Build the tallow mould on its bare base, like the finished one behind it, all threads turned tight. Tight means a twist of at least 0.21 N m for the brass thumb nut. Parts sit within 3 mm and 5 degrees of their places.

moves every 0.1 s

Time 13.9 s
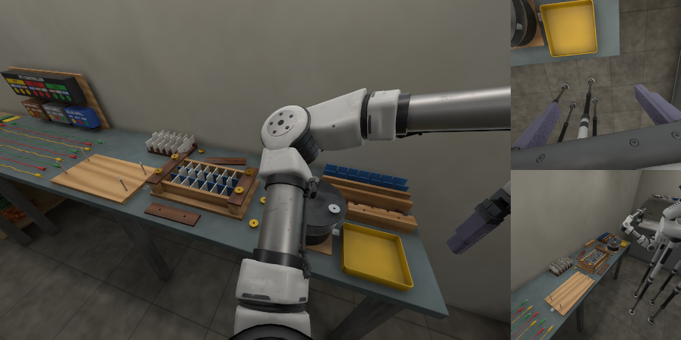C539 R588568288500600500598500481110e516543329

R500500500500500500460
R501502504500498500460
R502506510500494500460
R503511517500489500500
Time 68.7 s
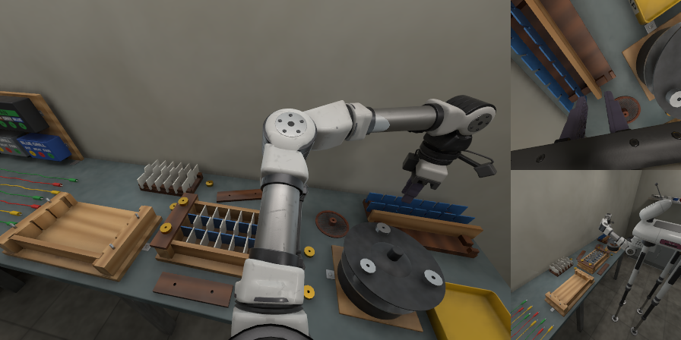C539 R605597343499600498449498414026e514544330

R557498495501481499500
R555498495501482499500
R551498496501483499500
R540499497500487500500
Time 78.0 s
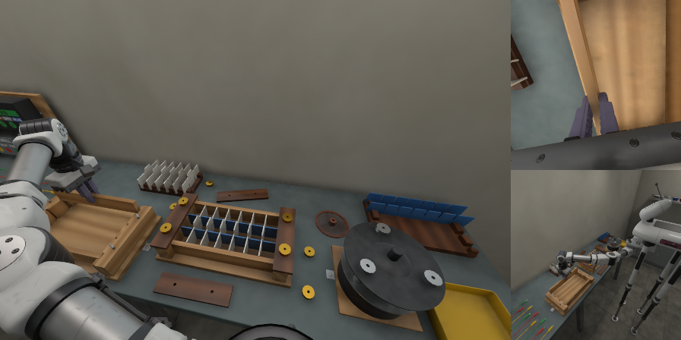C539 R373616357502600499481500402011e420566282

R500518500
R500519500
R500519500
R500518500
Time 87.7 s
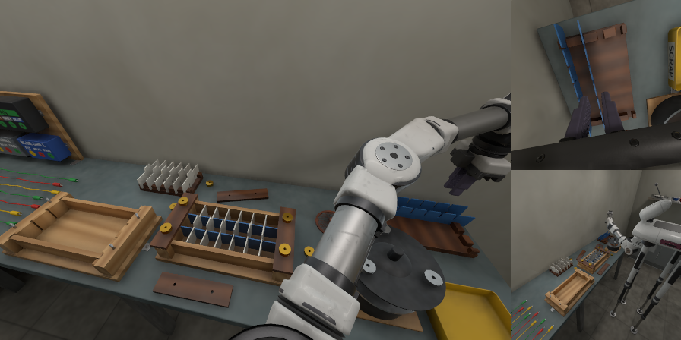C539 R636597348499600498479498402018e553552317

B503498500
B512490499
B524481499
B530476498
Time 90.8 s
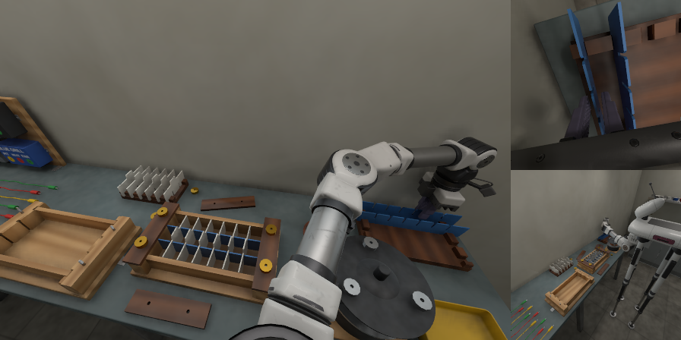C539 R631625350500600499479498402014e545563326

hold
hold
hold
hold
R500489500
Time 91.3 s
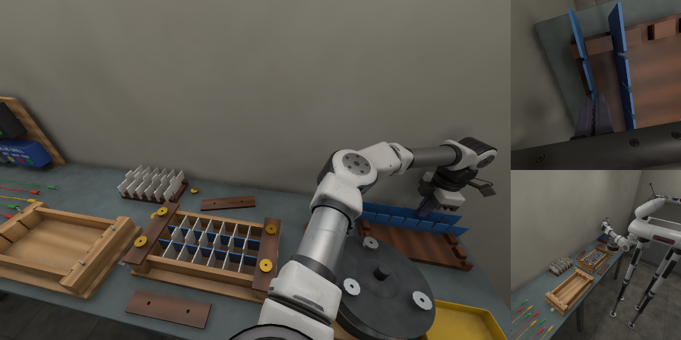C539 R631626350500600499479499402002e545563326

R500476500
R500462500
R498455499
R491451499
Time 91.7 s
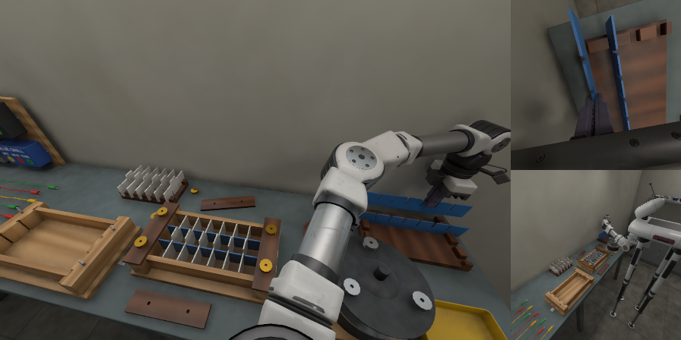C539 R631612351500600499479498402002e545557324

R479454500
R462470500
R449488501
R442499501
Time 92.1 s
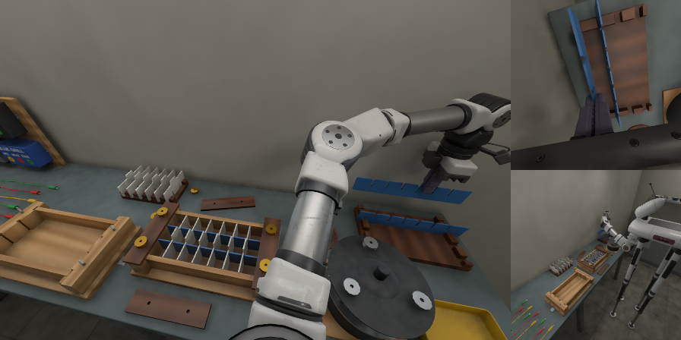C539 R617599351500600499479499402002e531548328

R441501501
R441501500
R441500500
R441501500e442496499
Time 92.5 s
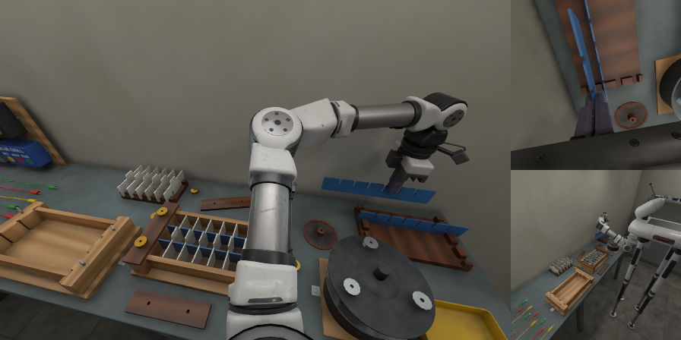C539 R593598351500600499479500402002e505543330

R441500500e443498496
R441500500499499501500e444501493
R441500499e445512494
R441501499e445515491
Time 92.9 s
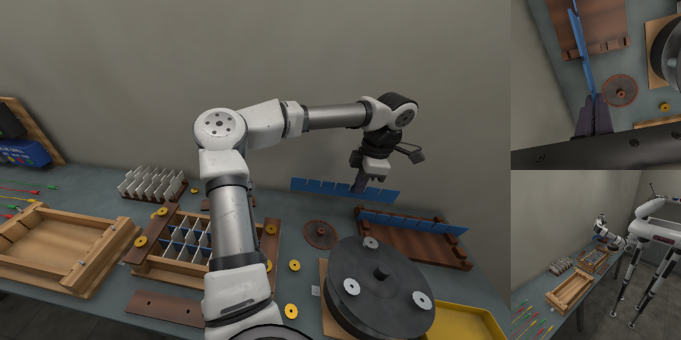C539 R569598351500600499480499402002e482545328

R441501499e446510485
R441500497e448505479
R442500496e450505476
R442500496
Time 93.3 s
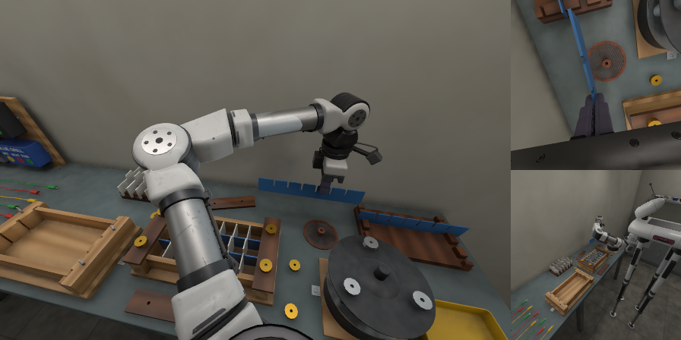C539 R544598350500600500480500402002e460548320

R442500496
R442500496
R442500496
R442500496e462503461
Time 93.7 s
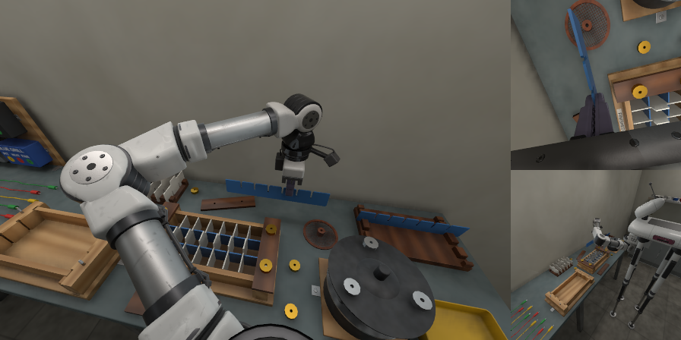C539 R520598348501600500480500402002e441550307

R442500496
R442500496
R442500496
R442500494
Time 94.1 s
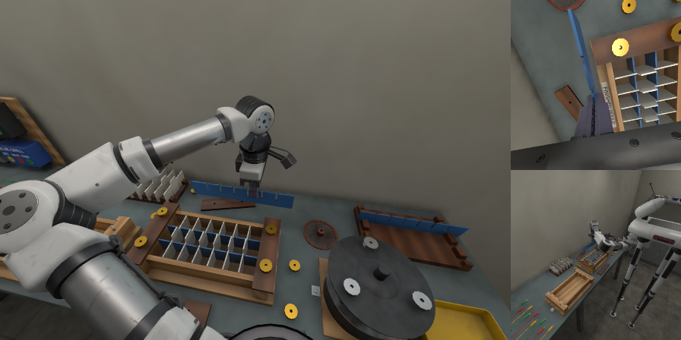C539 R496598346501600500480500402002e427553290

R442500493
R443500493
R443500493500499500500
R442500492e488502459
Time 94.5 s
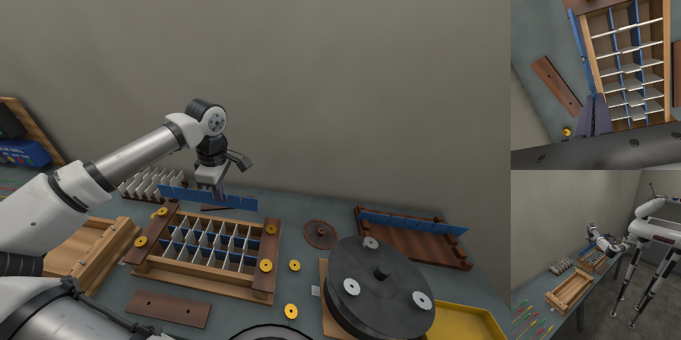C539 R475598343501600500480500402002e419557273

R442500492e493490458
R442499492e496490463
R442499492
R442500492
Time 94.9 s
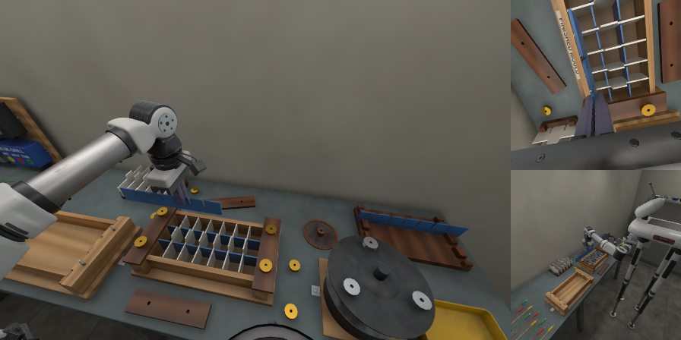C539 R448598340501600500481500402002e416556257

R442500491
R443500490e501493477
R443500490e502491480
R443499490e501497484
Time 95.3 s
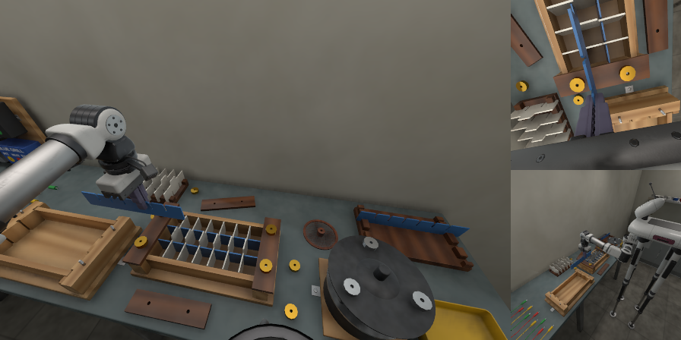C539 R424598336501600499481500402002e416555248

R443500489
R443500488
R443500488
R443500488
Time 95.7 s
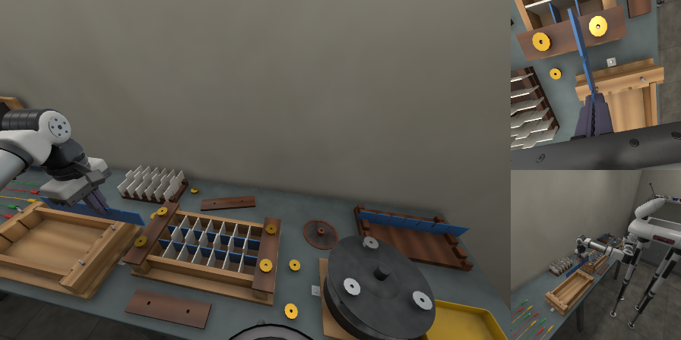C539 R403598331502600500481500402002e416557244

R443500488
R443499488500499501500
R444499489
R446499489
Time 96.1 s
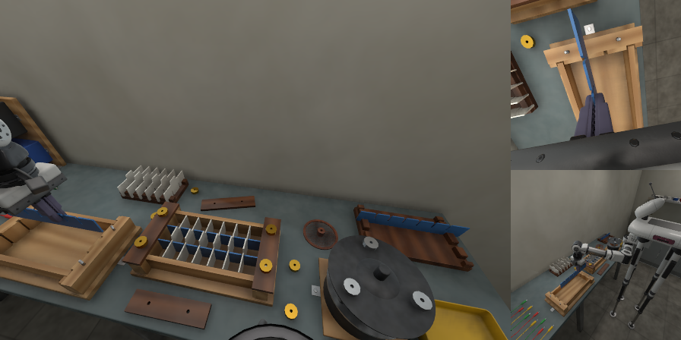C539 R376598325502600500482500402002e415558247

R450500490
R461499493
R473499495
R486499498
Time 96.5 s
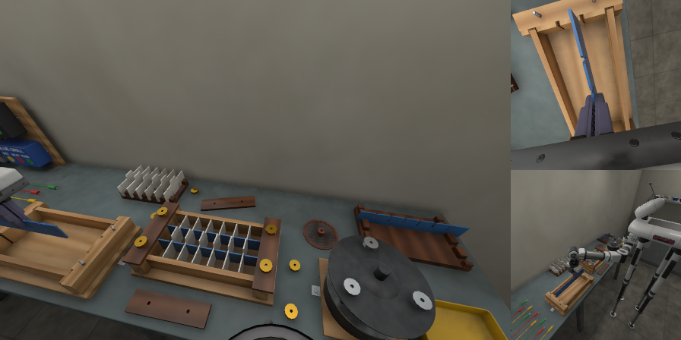C539 R360598322502600500482500402002e415558255

hold
hold
hold
R497511501
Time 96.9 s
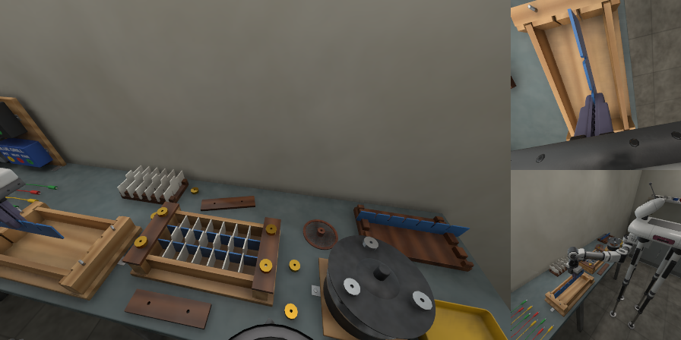C539 R358598322501600500482500402002e415558255

R493522502
R492529502
R494527502
R496521501
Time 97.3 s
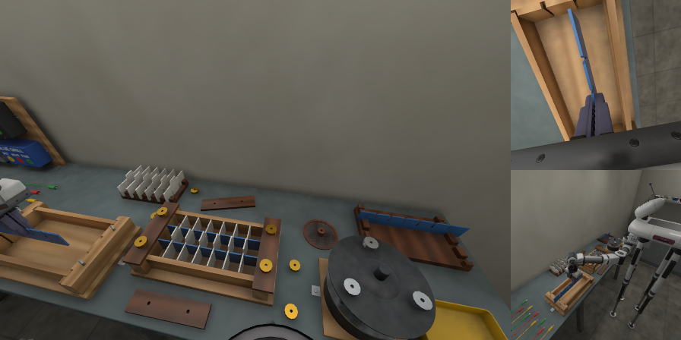C539 R356609322502600499482500402002e414563256

R499515500
R500510500
R500508500
R500510500
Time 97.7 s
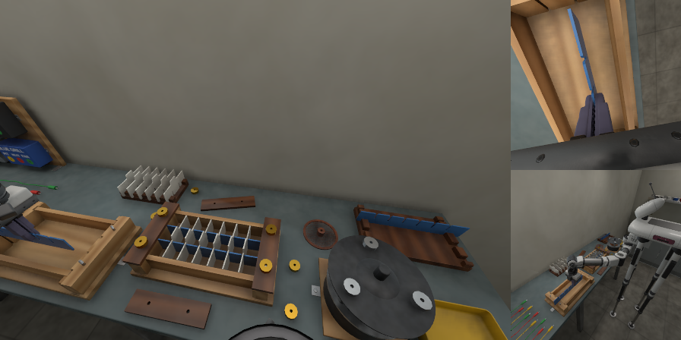C539 R355613322501600500482500402002e414566255

R500515499
R500521499
R501523500
R501523500
